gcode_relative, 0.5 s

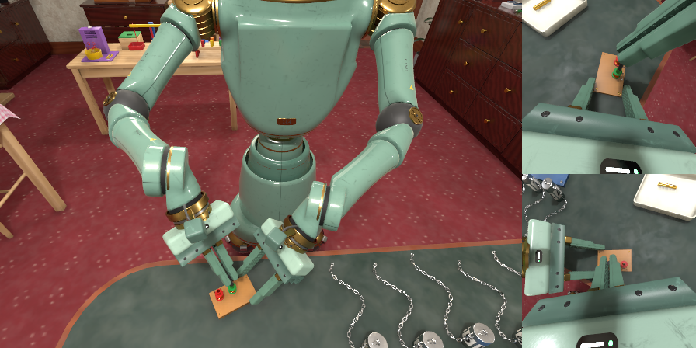R 663 -139 71, 40 42 -82, 64 -77 -8, 4. L 655 -103 17, 35 -63 -70, -88 -48 -1, 49. Camera 884 -86 527, -72 1 -69, 1 100 1

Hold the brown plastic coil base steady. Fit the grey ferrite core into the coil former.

T1 G91 G1 X-2.5 Y2.4 Z-0.6 A-2.2 B-1.6 C0.3 S0.5
T2 G91 G1 X0.0 Y0.0 Z0.0 A0.0 B0.0 C0.0 S38.8
